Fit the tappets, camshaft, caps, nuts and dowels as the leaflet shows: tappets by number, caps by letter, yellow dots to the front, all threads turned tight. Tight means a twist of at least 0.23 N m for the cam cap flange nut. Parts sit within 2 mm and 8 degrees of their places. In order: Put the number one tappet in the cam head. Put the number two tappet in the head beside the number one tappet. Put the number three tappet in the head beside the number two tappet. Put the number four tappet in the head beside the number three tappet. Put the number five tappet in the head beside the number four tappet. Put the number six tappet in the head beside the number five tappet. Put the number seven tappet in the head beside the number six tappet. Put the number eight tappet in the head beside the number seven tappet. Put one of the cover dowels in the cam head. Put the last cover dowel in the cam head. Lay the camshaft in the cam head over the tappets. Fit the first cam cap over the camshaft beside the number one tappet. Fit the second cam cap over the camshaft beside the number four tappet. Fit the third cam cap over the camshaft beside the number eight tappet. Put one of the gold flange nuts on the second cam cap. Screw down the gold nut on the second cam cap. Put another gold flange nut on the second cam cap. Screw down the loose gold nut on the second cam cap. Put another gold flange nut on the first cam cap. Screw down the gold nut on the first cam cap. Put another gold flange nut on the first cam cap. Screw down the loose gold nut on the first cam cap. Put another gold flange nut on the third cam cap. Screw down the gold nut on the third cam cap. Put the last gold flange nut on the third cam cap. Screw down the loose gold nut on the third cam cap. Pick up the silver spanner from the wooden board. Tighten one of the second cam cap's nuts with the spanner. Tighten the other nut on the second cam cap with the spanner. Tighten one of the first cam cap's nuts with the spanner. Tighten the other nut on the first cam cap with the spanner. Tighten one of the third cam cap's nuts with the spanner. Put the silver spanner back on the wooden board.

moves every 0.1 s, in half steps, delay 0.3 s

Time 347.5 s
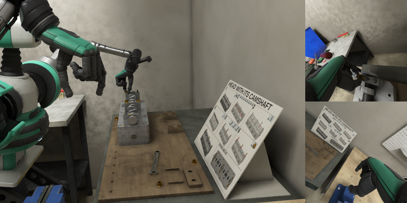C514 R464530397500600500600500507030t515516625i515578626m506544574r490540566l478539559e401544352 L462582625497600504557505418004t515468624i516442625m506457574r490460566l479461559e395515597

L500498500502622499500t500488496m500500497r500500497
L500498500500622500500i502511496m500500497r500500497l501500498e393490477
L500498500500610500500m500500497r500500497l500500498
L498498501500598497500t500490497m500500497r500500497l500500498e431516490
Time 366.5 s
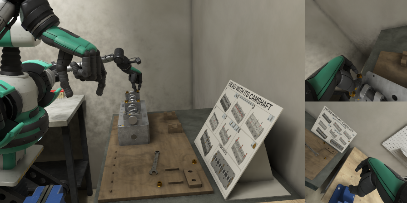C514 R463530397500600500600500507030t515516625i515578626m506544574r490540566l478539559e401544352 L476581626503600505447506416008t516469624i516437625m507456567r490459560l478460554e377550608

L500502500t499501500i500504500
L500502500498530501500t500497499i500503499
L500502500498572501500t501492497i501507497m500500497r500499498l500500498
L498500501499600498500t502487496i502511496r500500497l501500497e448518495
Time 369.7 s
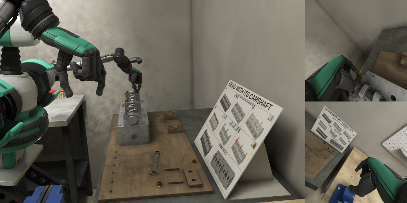C514 R463530397500600500600500507030t515516625i515578626m506544574r490540566l478539559e401543352 L476581626503600504478504403006t515468624i516439625m506455563r490459556l478458551e382548608

L497500500r500500503l500500501
Lm500500505r500500503l500500501
Li499499500m500500505r500500503l501503503
Li499499501m500500505r500500504l501501503
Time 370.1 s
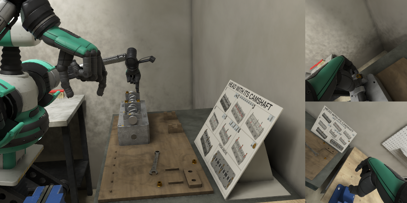C514 R464530397500600500600500507030t515516625i515578626m506544574r490540566l478539559e401543352 L476581626501600505504505400007t515469624i516438625m506456567r490459559l478458552e393548607

Lt500496500i500501501m500500505r500501506l501502506
L500502500500498500500i500503500
Lt500496500i500506500
L500502500t500496500i500505500
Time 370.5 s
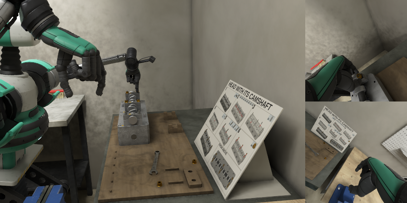C514 R464530397500600500600500507030t515516625i515578626m506544574r490540566l478539559e400543352 L476581626500600505504505400007t515469624i515437626m506456573r490459564l479460556e393548607

L500502500500518500500t500497499i500503499
L500504500500560500500t501492498i502508497m500500498r500500497l500499498
L498502501500600500500t501488496i502513495m500500497l501500497
L496500501500618500500t502489496i502511496m500500497r500500497l501499497e394510501
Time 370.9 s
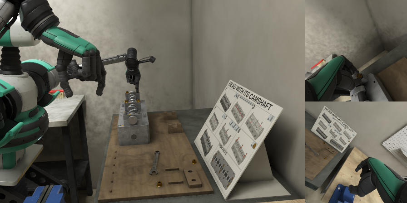C514 R463530397500600500600500507030t515516625i515578626m506544574r490540566l478539559e400543352 L476581626500600505501505400003t515466625i515440626m506456574r490460566l479461559e392548607

Re500500500 L497500500499620498500t501488496i502512496m500500497r500500497l501499497
Re499498498 L500500500499618498500m500500497r500500497e431516493
L500498500499614498500t499490497m500500497r500500497l500500498
L500500500499612498500m500500497r500500497l500500498
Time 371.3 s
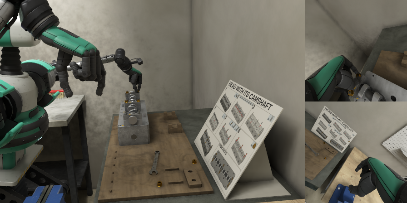C514 R463530397500600500600500507030t515516625i515578626m506544574r490540566l478539559e401544352 L476582626503600504433505426000t517464624i516441625m506456571r490460562l479460556e374549607

L501498502499610498500
L501498502498612497500m500500497r500499497l500499498
L501498502498614497500
L502498499499616498500m500500497
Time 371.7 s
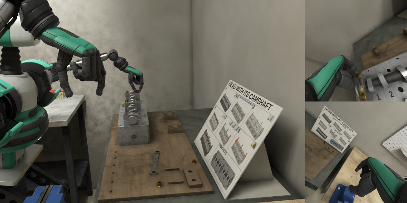C514 R463530397500600500600500507030t515516625i515578626m506544574r490540566l478539559e400543352 L476582626504600501400504494000t516464624i516441625m507456567r490460559l479460553e370551607

L502498499500614497500
L502498499500578497500m500499498r500499499l500499499
L500498497499534498500
hold
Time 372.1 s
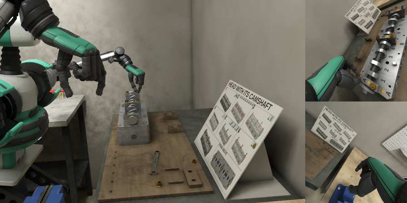C514 R463530397500600500600500507030t515516625i515578626m506544574r490540566l478539559e400543352 L476582626504600496432505573001t516465624i516442625m507456564r490459557l479459551e387548607

Lt500487496r499499499
L502498499501496502500t500490497i501509497
L502498499501458502500t500496499i500503499r500499500
L500496500501414502500t500501500i500499500r501501500
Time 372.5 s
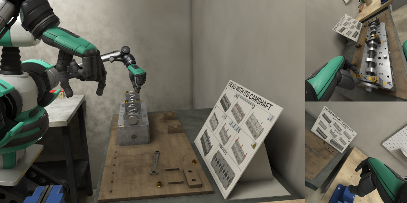C514 R463530397500600500600500507030t515516625i515578626m506544574r490540566l478539559e401543352 L476582626504600496437506577002t515465624i516442625m507455563r490458556l478458551e392547607

L497496500500388500500i500498500
L497496500502384499500t501501500i500498500e406518497
L499498498502388499500t501501500i500498500
L502498499500390497500
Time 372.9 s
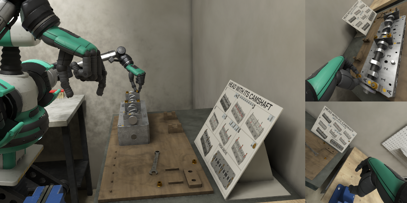C514 R463530397500600500600500507030t515516625i515578626m506544574r490540566l478539559e401543352 L476581626504600498405504530005t515467625i516440625m507455563r491458556l478458551e378549608

L502498499499390498500e487500500
L499500498500388500500t500501500m500502503r499500503l501502502
L500500500500384500500m500501503r499501503l500502505
L500502500501382502500i499499500m500501507r500501507l500501504
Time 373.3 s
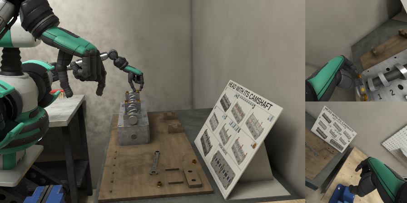C514 R463530397500600500600500507030t515516625i515578626m506544574r490540566l478539559e401544352 L476581626505600502407505464007t516468624i516438625m507455563r491459556l478458551e369550607

L501500502501380502500l500501502
L501500502501378502500m500500505r500500504l500500502e613488498
L500500500502404503500r500500502l500500503
L499498498501448504500m499500502r500500502
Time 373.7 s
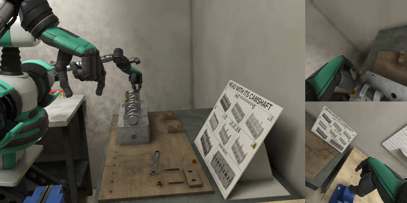C514 R463530397500600500600500507030t515516625i515578626m506544574r490540566l478539559e401544352 L476581626503600504462505408007t516469624i515437625m507457570r490460563l478460555e381549608

Lm499500502
Lm500500502l501500501
hold
L500502500t500495500i501505500m500500501r500500501l501501502
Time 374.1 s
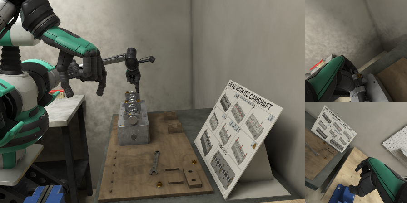C514 R463530397500600500600500507030t515516625i515578626m506544574r490540566l478539559e400543352 L476581626500600505505505400007t516469624i515437625m506457573r490460565l478460558e393548607

hold
L500504500t499495500i500505500l500500501
Lt500497499i500503499
L500504500500524500500t501493497i501508497m500500499r500500498l500500499
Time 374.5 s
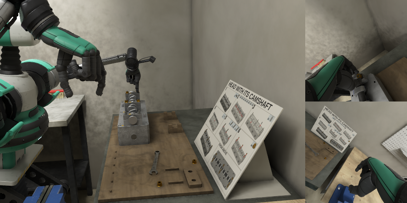C514 R463530397500600500600500507030t515516625i515578626m506544574r490540566l478539559e400543352 L476581626500600505505505400003t515467625i516440626m506457574r490460566l479461560e393548607

L500502500500570500500t502488496i502512496m500500497r500500497l500500497
L498500501500604500500t502487496i502513496
L497500500499618498500i502512496m500500497r500500497l501500497e396512500
Re503502500 L499500498499620498500m500500497r500500497
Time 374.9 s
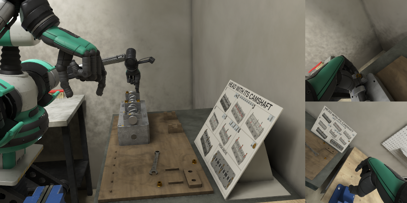C514 R464530397500600500600500507030t515516625i515578626m506544574r490540566l478539559e400543352 L476582626500600505484505401001t515465624i516441625m506457573r491460565l479461558e388548607

L500500500499618498500m500500497l501499498e434514493
Re494494499 L500498500499614498500t499490496m500500497r499500497l500500498
L500500500498612497500e491512502
L500498500498612497500t500490497m500500497r500500497l500500498
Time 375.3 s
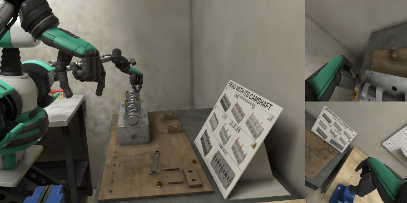C514 R463530397500600500600500507030t515516625i515578626m506544574r490540566l478539559e401543352 L476581626503600503417504444000t516464624i516441626m506456569r491460561l479461555e370549607

L501500502498612497500
L503498500499614498500i502513495m500500497r500499498l500499498
L502498499499616498500
L502498499500608497500
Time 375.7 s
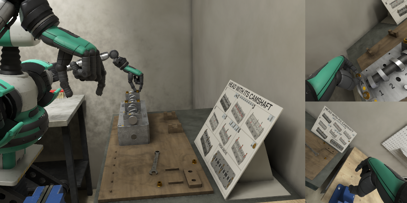C514 R463530397500600500600500507030t515516625i515578626m506544574r490540566l478539559e401543352 L476582626504600499404504527000t516464624i516441625m506456566r491460558l479460553e373550607

L500498497500570497500t501488496m500499498r500499499l500499499
L500498497
hold
L499498498500500500500t500488496i502511496r499498499l500499500
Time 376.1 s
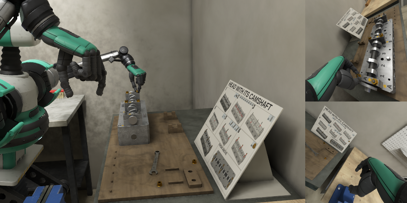C514 R464530397500600500600500507030t515516625i515578626m506544574r490540566l478539559e401543352 L476582626504600496435505576001t516465624i516442625m507456564r490459557l478459551e391547607

hold
hold
L500498500501454502500t500491497i501508497
L499496498501406502500t500497499i500502499
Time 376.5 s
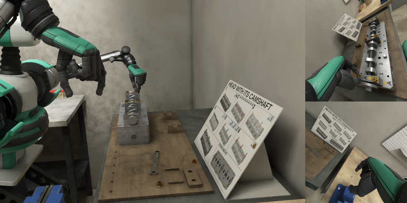C514 R463530397500600500600500507030t515516625i515578626m506544574r490540566l478539559e401543352 L476582626504600496437506577001t515465624i516442625m507455562r490457556l478458551e392547607

L496496498500384500500t500500499i500499500r500501500
Re500498500 L497496500500384497500t501501500i500499500e409520494
L500498500500388497500t501502500i500499500
L503498500500390497500t501502500i500499499
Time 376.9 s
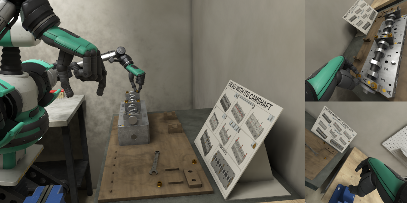C514 R463530397500600500600500507030t515516625i515578626m506544574r490540566l478539559e401543352 L476581626504600499404504528004t514467624i516440625m507455562r490458556l478458551e377549608

L500500500500390500500
L499500498500388500500t500501500
L502498499500384500500m500500502r500501502l500501502
L502500499500380500500i500500501
